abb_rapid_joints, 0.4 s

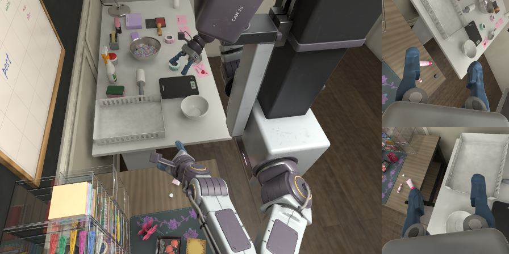R joints 166 34 -94 131 -74 -30 89, 216 -411 345, 72 38 -57, 45 -89 -2, 72. L joints 126 51 69 144 28 5 147, 299 25 383, 28 -75 -60, -71 -58 39, 72. Torso joints 629. Base. Camera 316 394 1049, -12 -57 -81, -99 16 3
T_ROB_R: MoveAbsJ [166.3,34.4,-94.0,131.1,-74.2,-30.3,88.9], vmax, fine, tool0;
T_ROB_R: g_MoveTo 72.0;
T_ROB_L: MoveAbsJ [125.5,51.1,68.7,143.7,28.3,4.7,146.7], vmax, fine, tool0;
T_ROB_L: g_MoveTo 72.0;
Set_torso [629.4];
Set_base [0.0,0.0,0.0];

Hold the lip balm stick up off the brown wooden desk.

T_ROB_R: MoveAbsJ [158.7,37.6,-81.5,134.8,-68.6,-22.7,81.0], vmax, fine, tool0;
T_ROB_R: g_MoveTo 34.0;
T_ROB_L: MoveAbsJ [116.5,41.3,64.0,143.0,26.6,25.1,149.1], vmax, fine, tool0;
T_ROB_L: g_MoveTo 36.0;
